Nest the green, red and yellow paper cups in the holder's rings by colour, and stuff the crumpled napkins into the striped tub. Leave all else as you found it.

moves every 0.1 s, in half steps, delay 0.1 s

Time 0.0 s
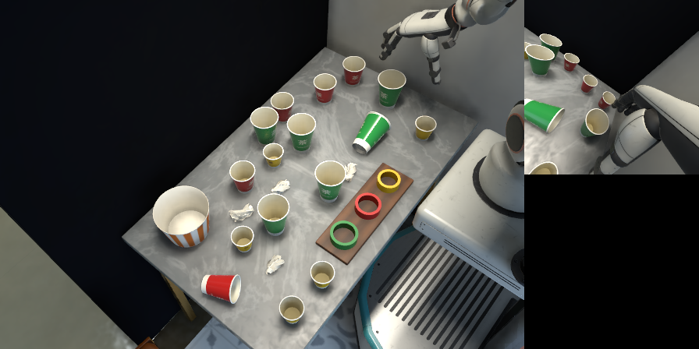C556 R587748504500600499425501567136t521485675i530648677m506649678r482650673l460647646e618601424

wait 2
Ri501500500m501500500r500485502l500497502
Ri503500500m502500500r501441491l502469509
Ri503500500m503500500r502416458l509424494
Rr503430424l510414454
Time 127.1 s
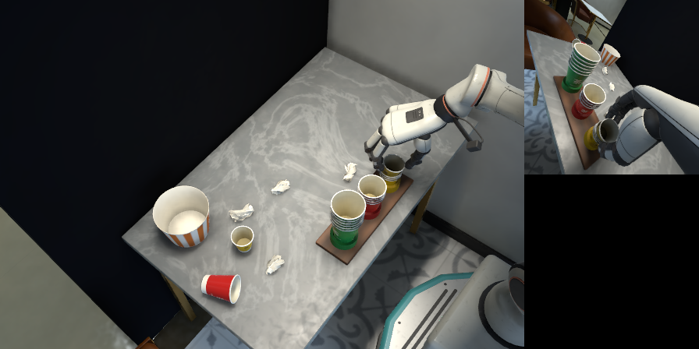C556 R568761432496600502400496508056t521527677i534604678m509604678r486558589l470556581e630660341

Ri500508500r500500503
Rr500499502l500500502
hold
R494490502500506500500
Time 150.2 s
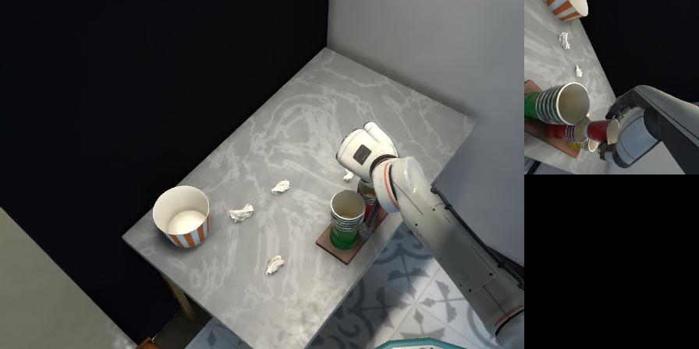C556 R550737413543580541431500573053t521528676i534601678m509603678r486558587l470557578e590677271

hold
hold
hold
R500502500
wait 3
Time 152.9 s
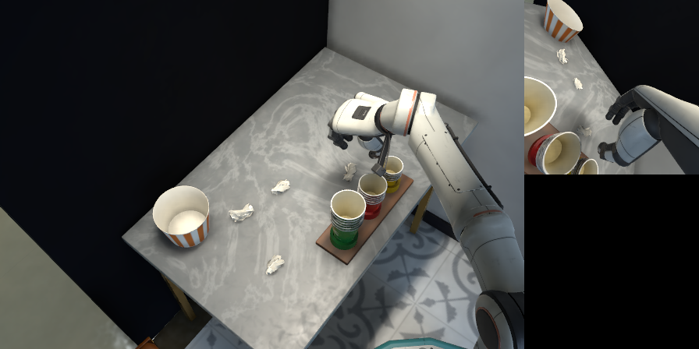C556 R543749438517597519417504556053t521528677i534602678m509602678r486557594l470556585e578676309

R497600541477484519500t500503499i500498499m500498499r499501499l500500499
R501606523478484518500t500502500i500500499m500499500r499500500l500500501
R502594509481486515500t500501500l500500501
R503572503487490513500i500501500
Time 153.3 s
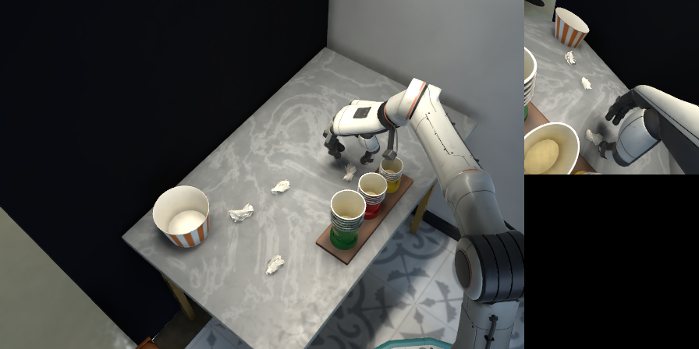C556 R542771443503600503411501545049t521531677i534601677m509601678r486557594l470556585e579683330

R503536497494496508500i500500501
R502512496
Rl500500499
hold
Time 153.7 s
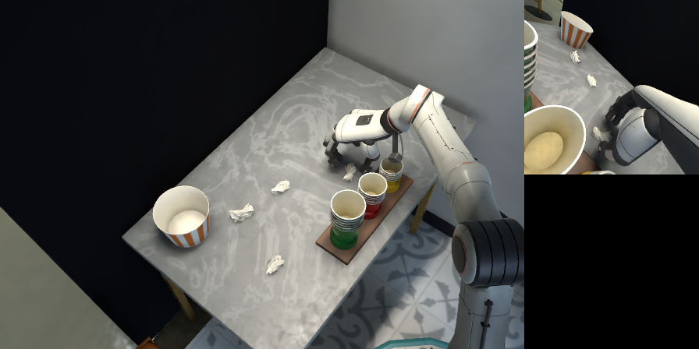C556 R542776443499600500410499543049t521531677i534601678m509601678r486557594l470556585e579685334

hold
Rl501500500
hold
R500496497
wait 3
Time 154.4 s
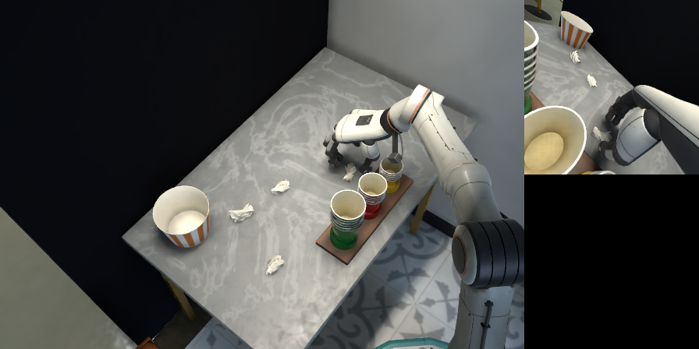C556 R542775443499600500410499543049t521531677i534601678m509601678r486557594l470556585e579684333

R500514497
R500530497t500503500i500496500m500497500
R500538497t500505500i500494500m500495500
R500532497t500505500i500494500m500495500
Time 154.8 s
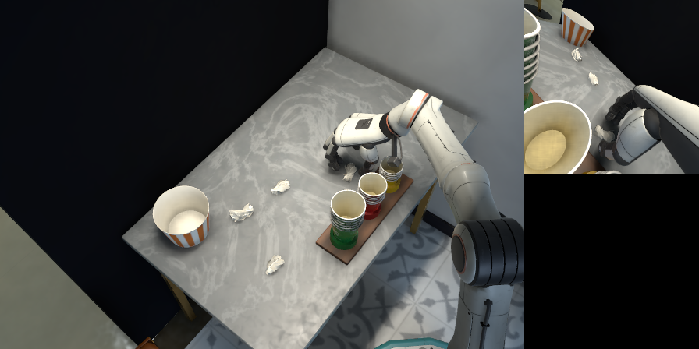C556 R542781443499600500410500543044t521533677i534598678m509599678r486557594l470556585e579685335

R500518497t500504500i500494500m500495500
Rt500504500i500494500m500495500
Rt500504500i500494500m500495500
Rt500505500i500494500m500495500
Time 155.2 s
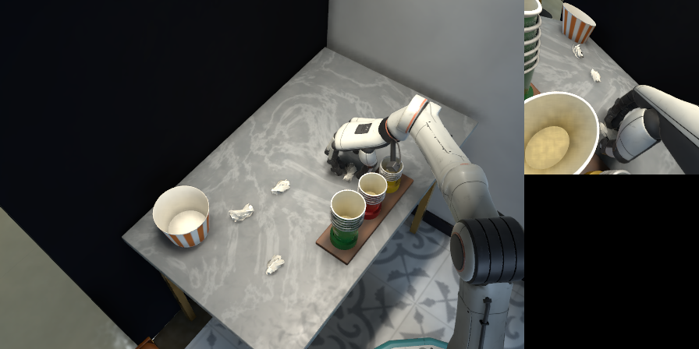C556 R542783442500600500410500543033t522537677i534590678m509592678r486557594l470556585e579685335

Rt500505500i500494500m500495500
R499500498500500500500t500506500i500494500m500495500
Rt500506500i500493500m500495500
Rt500506500i500493500m500495500
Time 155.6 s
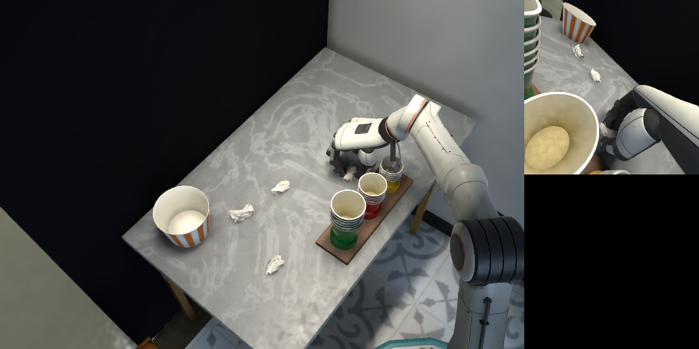C556 R542783442500600499410500543021t522542677i534583679m509586678r486557594l470556585e579685335

Rt500507500i500493500m500495500
Rt500508499i500493499m500495500
Rt500508499i500493499m500494500
Rt500508499i500493499m500494499
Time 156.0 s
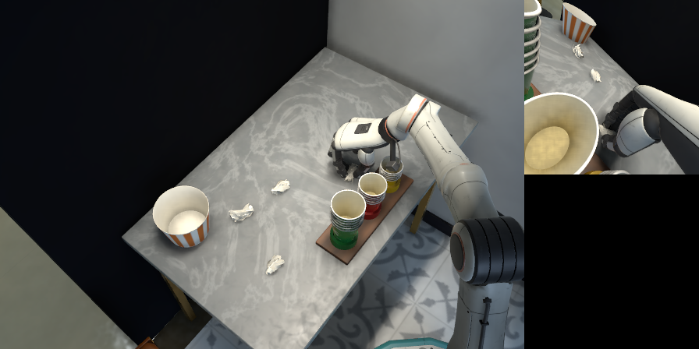C556 R542783442500600499410500543009t521547677i534575678m509580678r486557594l470556585e579685335

Rm500494499
Rt500508499m500494499
Rt500504499m500494500
R488496495m499494500
